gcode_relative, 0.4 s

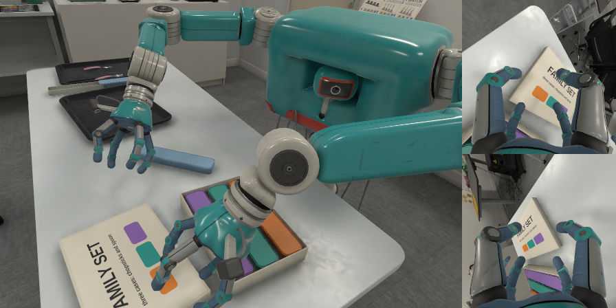R 651 -135 108, 61 41 -68, -79 23 -57, 74, tips 0 -44 123, 44 0 123, 0 44 123, -43 0 123. L 700 138 92, 56 -22 -80, 81 -4 58, 74, tips 0 43 123, 44 0 123, 0 -44 123, -44 0 123. Base. Camera 825 326 455, -60 -56 -57, -71 70 6

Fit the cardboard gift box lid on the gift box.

T1 G91 G1 X69.7 Y20.4 Z-4.0 A-20.5 B-18.3 C6.9 S74.6
T2 G91 G1 X49.3 Y11.0 Z2.7 A3.7 B-19.7 C-12.7 S73.8
